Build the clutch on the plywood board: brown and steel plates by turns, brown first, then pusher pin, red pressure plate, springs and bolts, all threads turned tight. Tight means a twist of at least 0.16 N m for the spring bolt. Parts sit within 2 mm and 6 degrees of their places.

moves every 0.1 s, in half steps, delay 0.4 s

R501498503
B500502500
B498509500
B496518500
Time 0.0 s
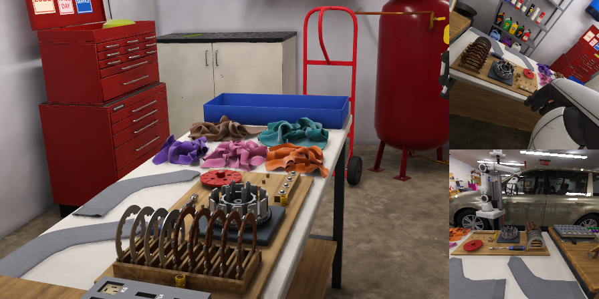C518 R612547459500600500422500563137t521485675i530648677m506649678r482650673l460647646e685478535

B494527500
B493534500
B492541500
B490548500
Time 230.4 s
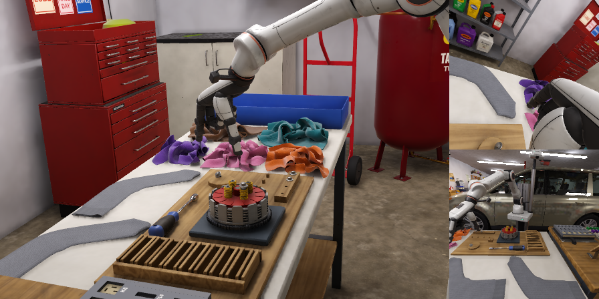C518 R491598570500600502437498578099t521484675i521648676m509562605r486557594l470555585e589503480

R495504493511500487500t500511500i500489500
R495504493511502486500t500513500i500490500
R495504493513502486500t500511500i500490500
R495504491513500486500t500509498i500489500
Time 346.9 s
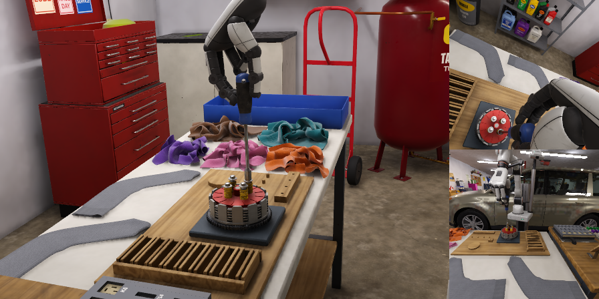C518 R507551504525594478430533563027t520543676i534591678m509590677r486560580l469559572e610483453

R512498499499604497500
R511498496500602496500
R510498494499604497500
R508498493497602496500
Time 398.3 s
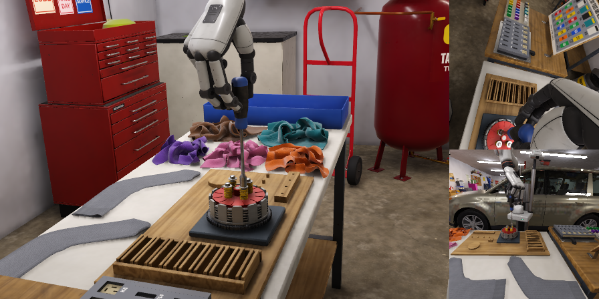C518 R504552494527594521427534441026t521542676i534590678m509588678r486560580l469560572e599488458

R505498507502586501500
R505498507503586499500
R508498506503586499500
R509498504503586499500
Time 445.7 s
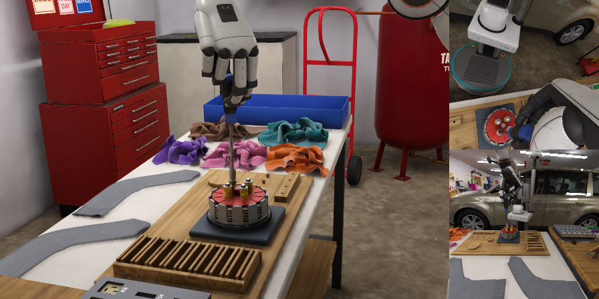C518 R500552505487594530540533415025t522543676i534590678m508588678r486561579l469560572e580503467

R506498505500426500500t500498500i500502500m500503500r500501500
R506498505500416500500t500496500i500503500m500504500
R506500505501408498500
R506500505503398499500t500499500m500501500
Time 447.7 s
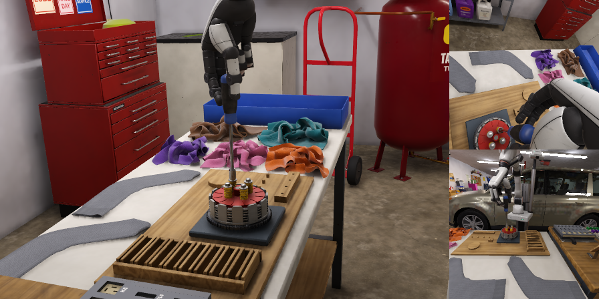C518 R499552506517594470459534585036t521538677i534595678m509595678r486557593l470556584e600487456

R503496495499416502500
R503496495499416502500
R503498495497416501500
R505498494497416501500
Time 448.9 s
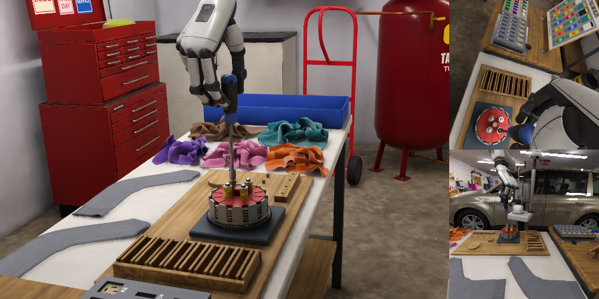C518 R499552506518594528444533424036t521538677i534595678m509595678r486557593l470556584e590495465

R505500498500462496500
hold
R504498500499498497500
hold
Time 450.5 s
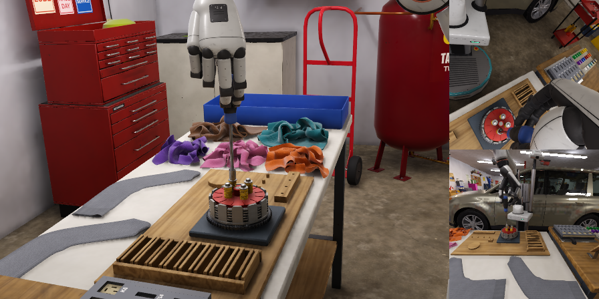C518 R499552506497594533507533406029t521540677i534588679m509591678r486557593l470556584e583501467

R503498499500514500500r500500496
R500498500500536500500r500501496l500501497
R497498501500556500500t501513496m500493497r500501496l500501497
R497498501502570501500t501515496i498492498m500492497r499501496l500501497
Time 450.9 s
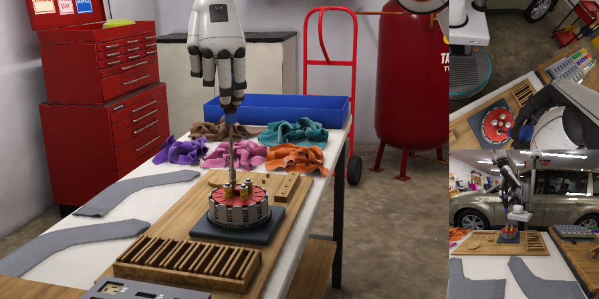C518 R499552506497594533507533406026t521543677i534588678m508590678r486557588l470557579e583501467

R496498503501576503500t502518495i498491497m500491496r499501497l500501497
R498498504501580503500r499502498
R499498506501580503500r500502498l500501498
R499498506503582504500
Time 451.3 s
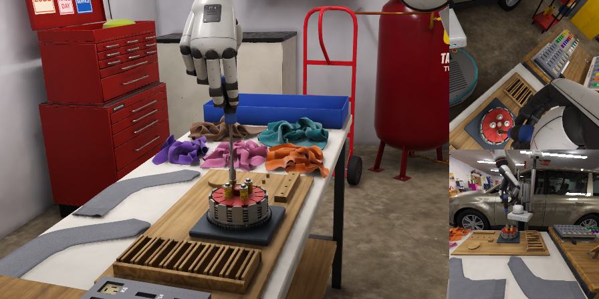C518 R499552506512594532471534410025t521543676i534588678m509590678r486558583l470558575e585499467

R499498506503584504500r500502499
R499496506503584504500
R501498507504584502500
R504498506504586502500
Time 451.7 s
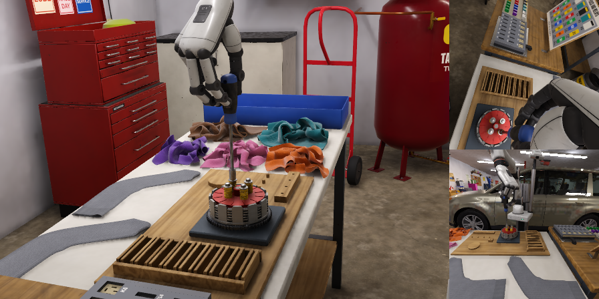C518 R499552506528594519424534445025t521543676i533588678m509590677r486559580l469559572e592494464

R504498506502586501500
R505498507502586501500
R507498508503586499500
R508498506503588499500
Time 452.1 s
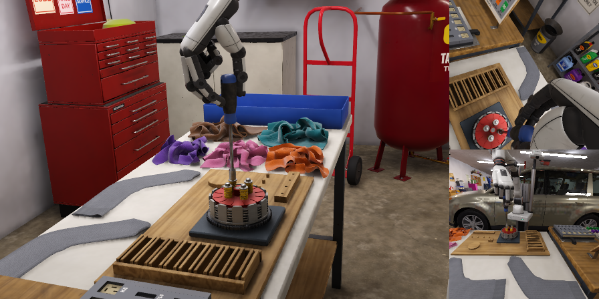C518 R499552506534594499406534503025t521543676i533588678m509590677r486561580l469559572e598489460

R507498503503590499500
R510498503503592499500
R510498503501596498500
R511498501501598498500
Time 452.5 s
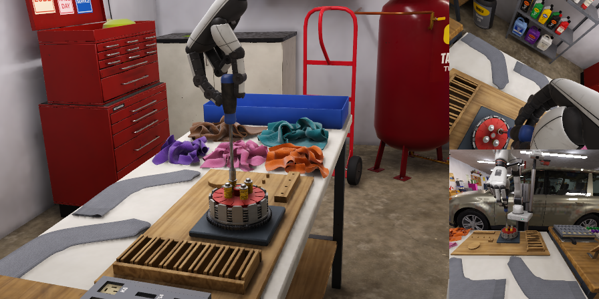C518 R499552507525594478428534560025t521543676i533588678m509590678r486561580l469559572e601487457

R511498501500600496500
R512498499500602496500
R512498497499604497500
R512498495499604497500
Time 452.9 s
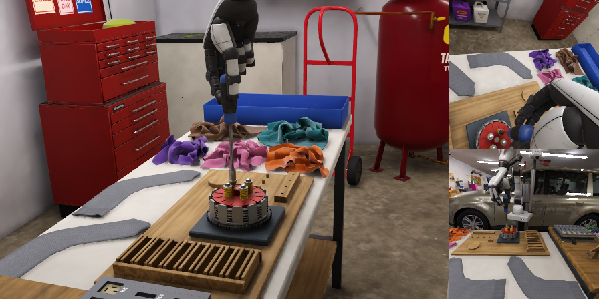C518 R499552507503594467486533593025t521543676i534588678m509590678r486561580l469559572e601487455

R510498494497604496500
R508498493497602496500
R507498490496602498500
R505500489496602498500
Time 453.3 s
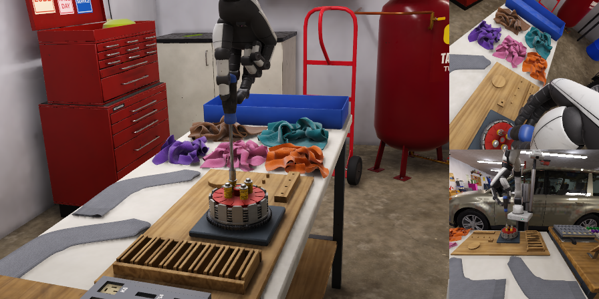C518 R500552507482594472549533581025t521543676i534588678m509590678r486561580l469559572e596489455

R504500491498602499500
R502500492497604501500
R500498491497602501500
R499498493497592501500
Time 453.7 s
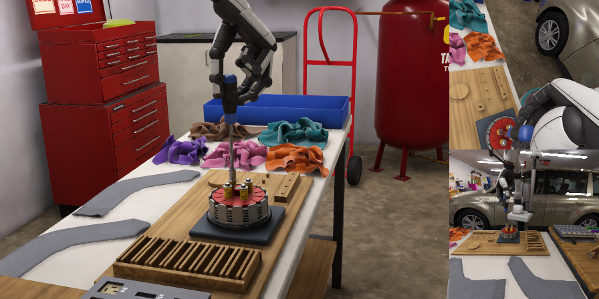C518 R500552506467594496594533514025t521543676i534588678m509591678r486561580l469559572e585496460

R498498495496586503500
R500498496498576504500
R499498497499564502500
R498498499498544504500
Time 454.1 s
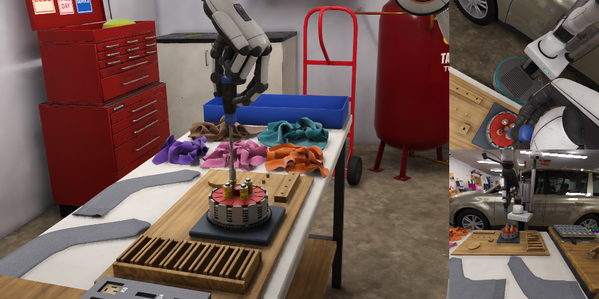C518 R500552506473594518581533452025t521543676i534588678m509590677r486561580l469559572e581501463

R500498500498522504500
hold
Rt501516496i499492498m500492498r499501499
Rt501512497i499494498m500494498
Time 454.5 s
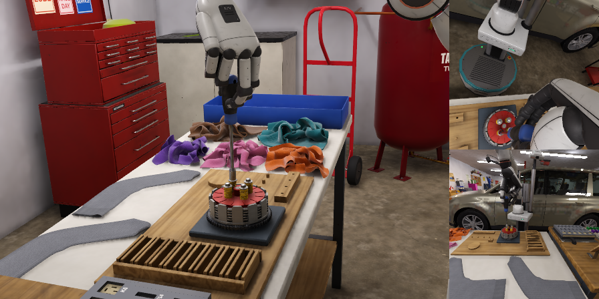C518 R500552506486594530545533417025t521543676i534588678m509590677r486561580l469559572e580503466

Rt501507498i499496499m500496499
R501498503t500501500i500499500m500499500r501500500
R503498504502492501500t500499500i500501500m500501500
R505498503502472501500t500499500i500501500m500502500
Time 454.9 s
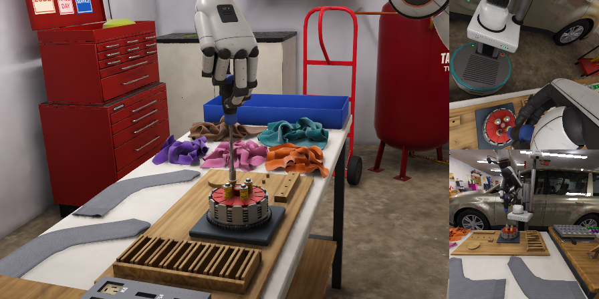C518 R500552505486594530540533414025t521543676i534588678m509591678r485561579l469559572e581502467

R505498503500452500500t500499500i500502500m500503500
R505498503500436500500t500498500i500503500m500503500
R507500503500426500500t500497500i500504500m500503500
R509500504501414498500i500502500m500501500
R505500507501404498500t500499500i500502500r499499502l500499502
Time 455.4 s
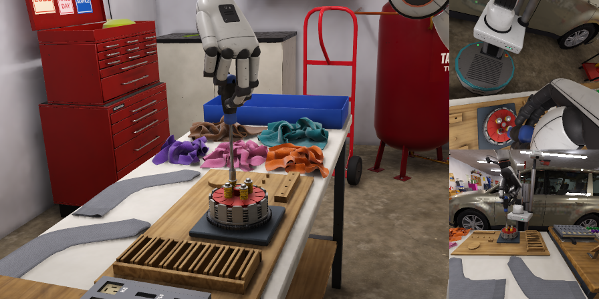C518 R500552506481594528552533421029t521541677i534590678m509592678r487561579l469559572e580503466

R504498506501398498500i500502500r499498505l500498505
R505498507503400499500t501500500r499499505l500498504
R503498508503398499500r500499503l502497504
R501496507503400499500r500500503l502497504
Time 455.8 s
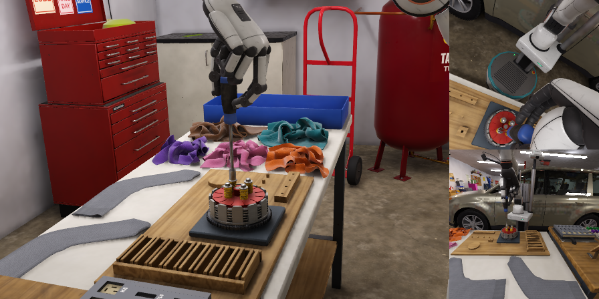C518 R500552506469594512588533465035t521538677i534593678m509595678r487561580l469559572e582500463

R499496506502400501500l501498504
R497496505502398501500r500500503
R497496505502398501500r500500503l500500503
R496496503502400501500r500500503
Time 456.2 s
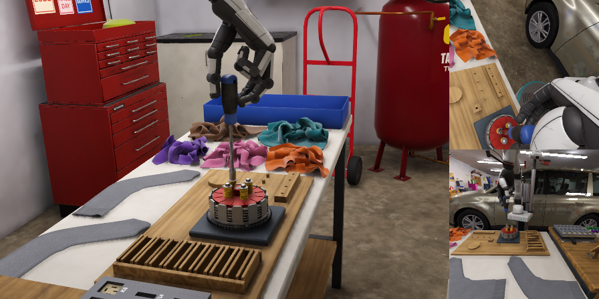C518 R500552507470594486587533537036t521538677i534595678m509595678r486559585l470556578e588494458

R495496502501398503500r500500503l501500502
R494496499500398504500l501501502
R496496498502400505500r500499502
R496494498502402505500l500501501
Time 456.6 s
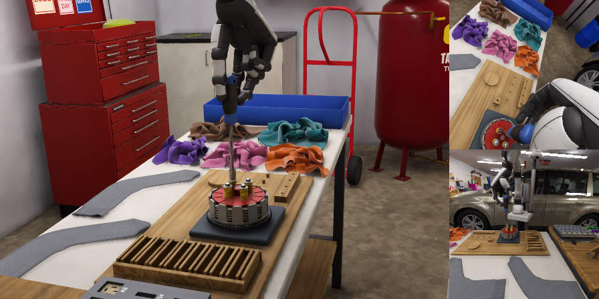C518 R500552507489594469537533587036t521538677i534595678m509595678r486559589l470554582e595489456

R497494496500406504500r500499501
R497496496500410504500r500499501
R500498496500414504500r500499501
R501498494500414504500
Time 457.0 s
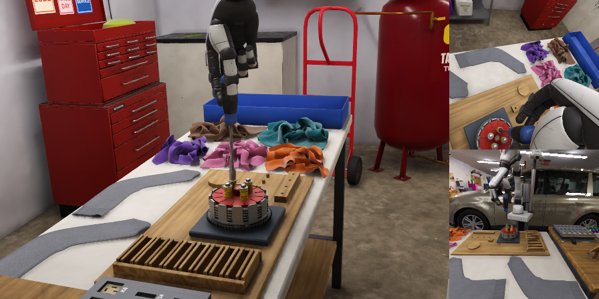C518 R499552506514594469465534587036t521538677i534595678m509595678r486558592l470555584e600487456

R501498494500416504500
R501496494499418502500
R501496494497416501500
R503498495497416501500
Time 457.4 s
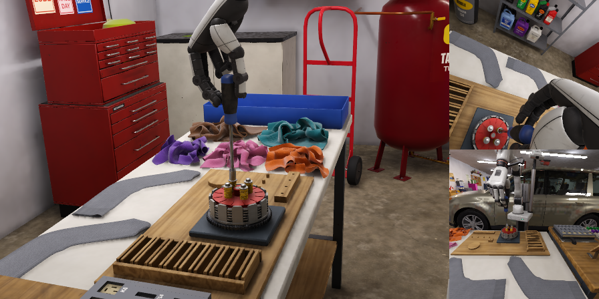C518 R499552506531594485417534545036t521538677i534595678m509595678r486557593l470555584e601487458

R505498494497416501500
R507498495497418501500
R506498496498432499500
R506498496498448499500
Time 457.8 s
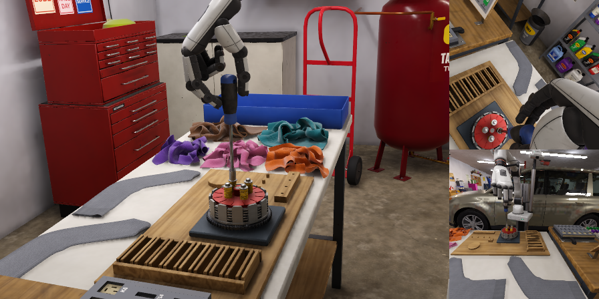C518 R499552506534594504406534494036t521538677i534595678m509595678r486557594l470555584e598489460

R504498497498472499500
hold
hold
hold
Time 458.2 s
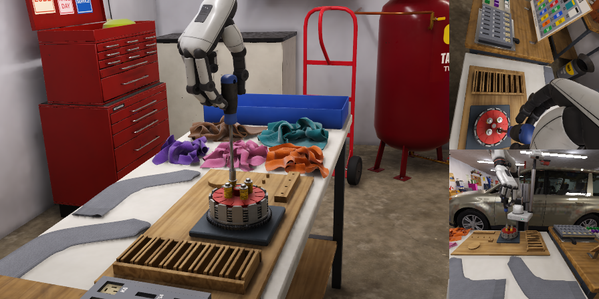C518 R499552506524594523429534439036t521538677i534595678m509595678r486557594l470555584e592493464

hold
Rt500505500i500494500m500495500
R503498499
Rt500505500i500493500m500495500
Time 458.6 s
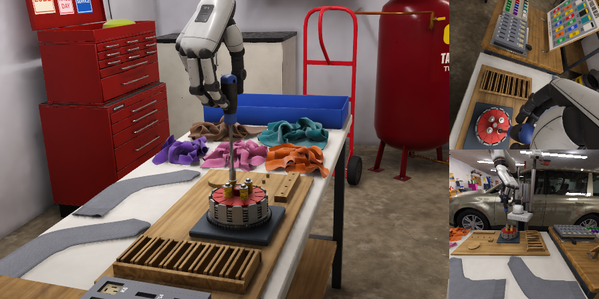C518 R499552506523594524434533433036t521538677i534595678m509595678r486557594l470555584e591494465

R503498499500504500500t500501499i500497499m500499499
R502498501498520499500t501512497i499493498m500495498r500500498l500500499
R499498502498538499500t502524493i498489496m499490496r500500496l501500496
R500498504500560500500t503531490i497484495m499487495r500500496l501501496
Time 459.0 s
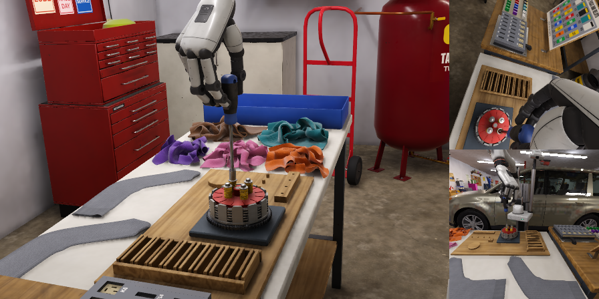C518 R499552506523594524434533433030t521540677i534591679m509591678r486557594l470555584e591494465

R500498504502580501500r500500496l501501496
R501498507502586501500m500486494r500500496l501501496
R503498508503586499500r500501496
R505498509503586499500r500501496l500501497
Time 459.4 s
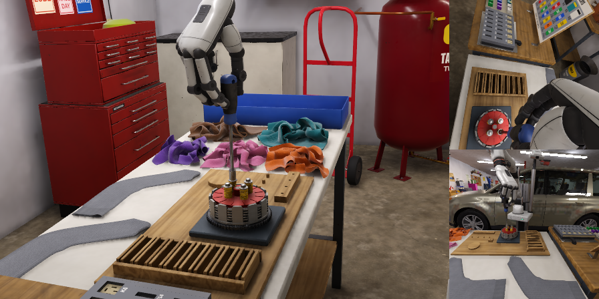C518 R499552506530594516418534454027t521542676i534590678m508590678r486557590l470556581e593493464

R505498507503588499500r500501496l500501497
R508498506503588499500
R509498504503588499500r499501497l500501497
R509498504501588498500
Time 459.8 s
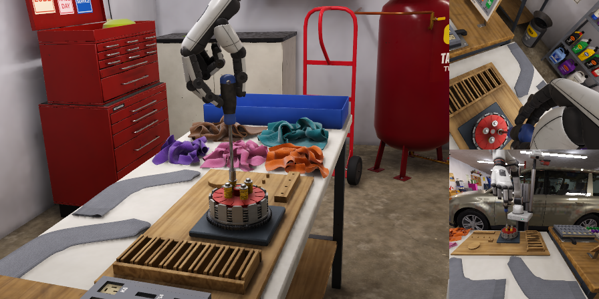C518 R498552506533594494407534514027t521542676i534590678m509590678r486558585l470557577e599489460

R509498504501590498500r499502498l500501498
R510498503502590496500
R511498501500590496500
R509498500499590497500r500502499
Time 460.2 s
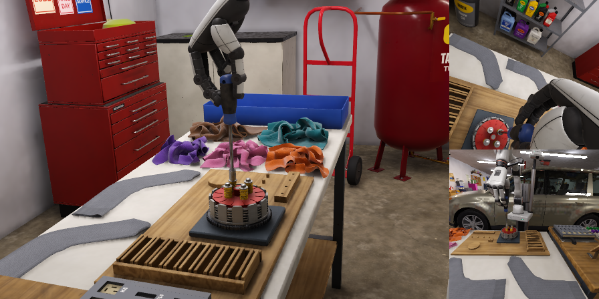C518 R499552507522594475436533569027t521542676i534590678m509590678r486558581l469558573e602486456

R510498498499590497500
R511498496499580497500
R508498497499570497500
R506498496497562496500
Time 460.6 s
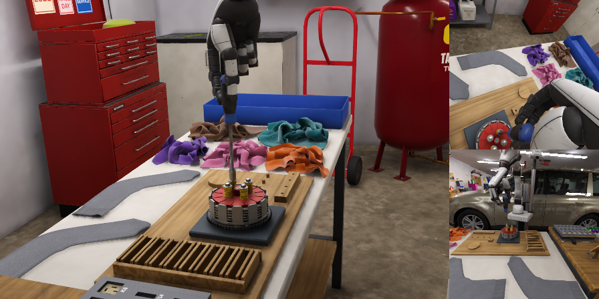C518 R499552507500594467496533594027t521543676i534590678m509590678r486560580l469559572e600487455

R506498496496558498500
R507498495496558498500
R507498495496560498500t510528491m499484494
R507498495496560500500
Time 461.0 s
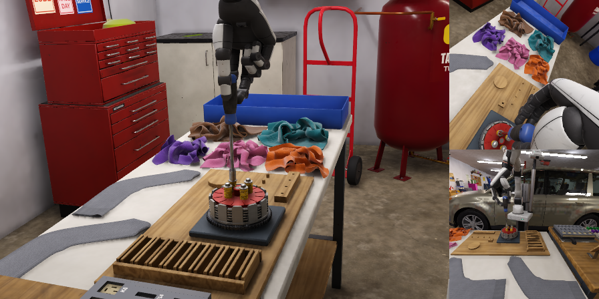C518 R500552507483595473546532583026t518543676i534590678m509591678r486561580l469559572e595489455

R505498494496558500500
R504498495496546500500t515528491m499483493
hold
R504498497496506500500t519528491m498482493
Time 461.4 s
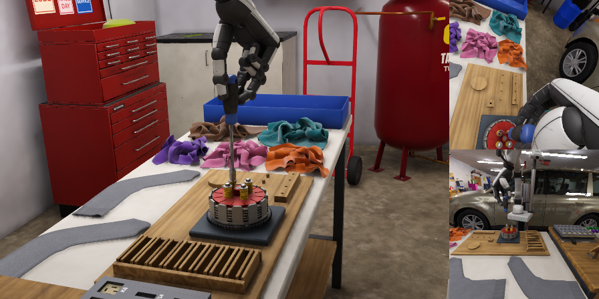C518 R500552507473595482577532555026t514543675i534588678m509592678r486561580l469559572e590493457

hold
Rt516527492m499484494
Rt509513497i498493498m501494498
R504498500t499500500i499500500m501502500
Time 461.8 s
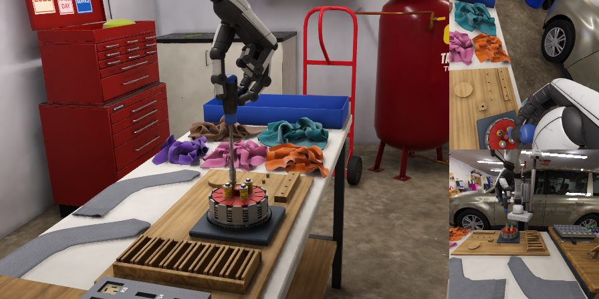C518 R500552507471595488586532539024t512544675i535588678m509591678r486561580l469559572e587494458

Rt499499500i499501500m501503500
Rt500498500i499501500m501503500
Rt502498500i500502500m501503501
Rt502497500i500503500m500504500
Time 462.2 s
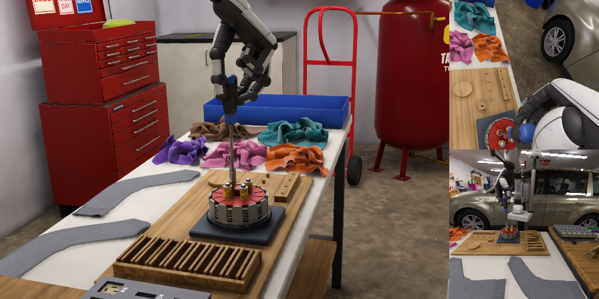C518 R500552507471595488586532539024t513544675i536589678m509590677r486561580l469559572e587495458

Rt506491500i499510499m500507500r500500504l501497503
Rt508491501m499505500r500499506l501497508
Rt507495501i499505500r500498505
Rr500497508l500499503
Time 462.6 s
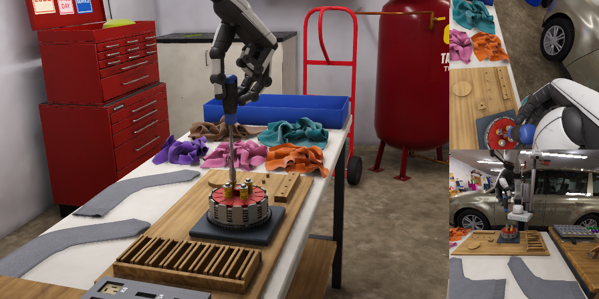C518 R500552507470595487587532538030t512541675i535591678m510593678r486561580l469559572e587495459

Rl500500502
Rr500498505l501500502
R503498499500498500500t501501500r500500503
R503498499500496500500r500500502l501500503
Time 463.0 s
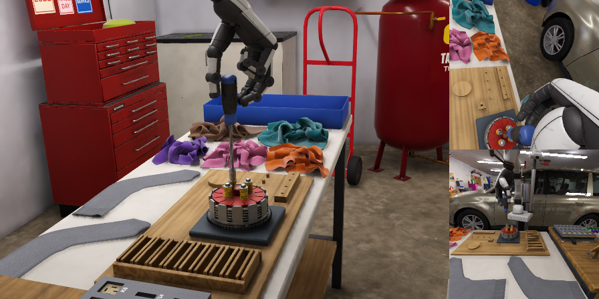C518 R500552507470595487587533537046t520533676i534600678m509599678r486559586l469556579e587495459

R502498501500482500500
R503498504499462502500l500500502
R500498504499440502500
R499498506502420501500l500500501
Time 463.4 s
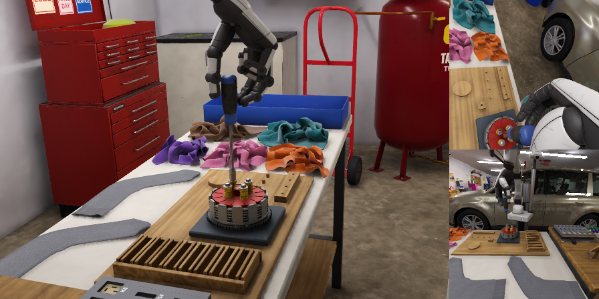C518 R500552507470595487586533538045t521534676i534600678m509599678r486557593l470555582e587495459

R497496505502408501500
R496496505501404503500
R495496502501404503500
R494496499501404503500
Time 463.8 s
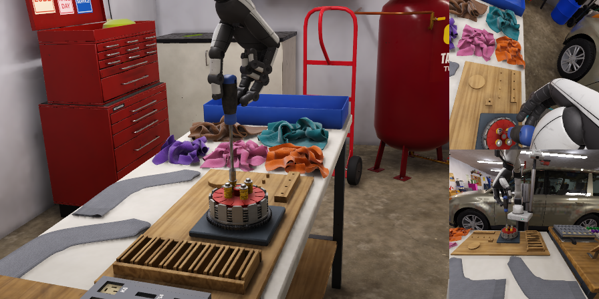C518 R500552507477594476568533566044t521534676i534600678m509599678r486557593l469555584e590493458

R496496498505406507500
R499496497510404516500
R504494495509420527500
R508492497507438537500
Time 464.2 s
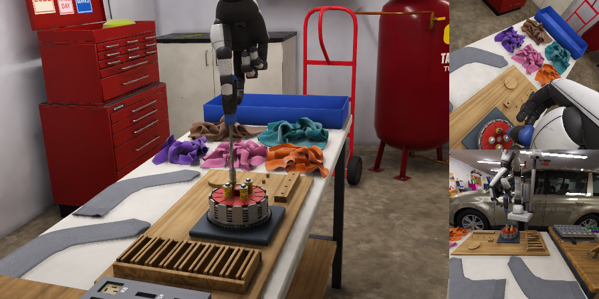C518 R499552507502594466498534594044t521534676i534600678m509599678r486557593l469555584e598488455

R510494498506448543500
R512496499501458543500
R512498503491470542500
R512498508482480538500
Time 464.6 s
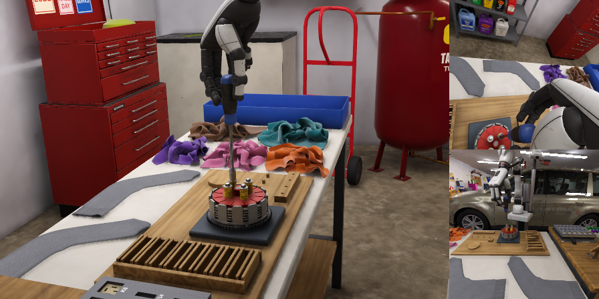C518 R499552507506597476438523575044t521534676i534600678m509599678r486557593l469555584e611482452

R511498510475486537500
R510502512462492537500
R509506513447500536500
R509508513440502536500
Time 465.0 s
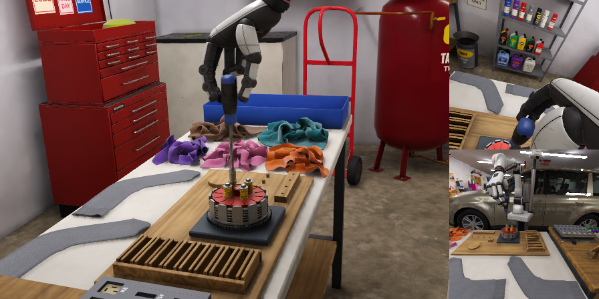C518 R500552506488595472418506557044t521534676i534600678m509599678r486557593l469555584e621480449

R508508511438502536500
R506508510435502537500
R506512510437502538500
R505514507438502536500
